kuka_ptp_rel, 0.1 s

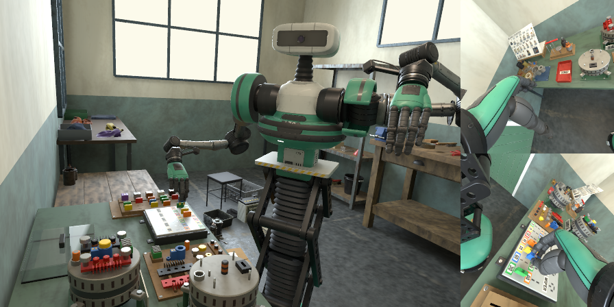R joints -39 18 43 121 79 -85 -78, 210 -376 95, 5 6 -100, 59 81 8, 2, tips 15 39 123, 23 57 125, 6 56 125, -10 42 56, -22 42 51. L joints 71 96 -41 130 88 -79 37, 379 331 439, 0 0 -100, -100 0 0, 96, tips 15 12 123, 21 -106 124, 4 -106 125, -13 -107 122, -28 -104 102. Torso joints 349. Base. Camera 1162 345 554, -86 -46 -22, -49 87 6

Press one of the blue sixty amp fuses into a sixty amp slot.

R: PTP_REL {A1 0.08, A2 -0.17, A3 -0.54, A4 -0.42, A5 -0.38, A6 0.46, A7 -0.40}
R: GRIP(0.0)
L: PTP_REL {A1 0.00, A2 0.10, A3 -0.03, A4 0.00, A5 0.06, A6 0.09, A7 -0.06}
